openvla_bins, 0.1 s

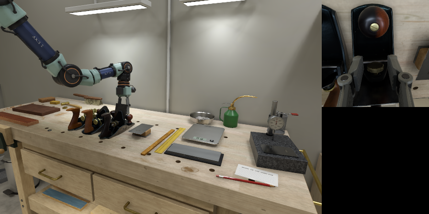R -205 22 1076, -2 100 6, 92 4 -40, 36. Base. Camera 391, 1 -97 -26

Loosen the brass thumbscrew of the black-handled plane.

128 128 128 122 127 114 96 128 128 128
